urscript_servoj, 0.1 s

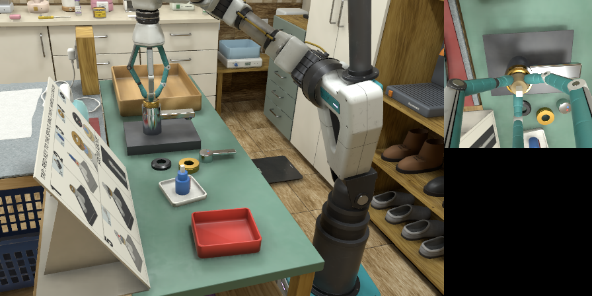R joints 137 46 -96 108 117 -100 -88, 577 -191 147, 0 0 -100, -88 47 0, 20, tips 0 -14 199, 15 9 199, -15 9 199. Torso joints 181. Base. Camera 597 908 585, -18 -86 -48, -98 18 5
servoj([2.3826, 0.8021, -1.6704, 1.8926, 2.0486, -1.7459, -1.5388])
rq_move(226)
set_thumb([0.000, -0.014, 0.199])
set_index([0.015, 0.009, 0.199])
set_middle([-0.015, 0.009, 0.199])
set_torso([0.181])
set_base([0.000, 0.000, 0.0000])

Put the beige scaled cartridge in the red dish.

rq_move(250)
set_thumb([0.000, 0.002, 0.193])
set_index([-0.006, -0.003, 0.191])
set_middle([0.005, -0.003, 0.191])
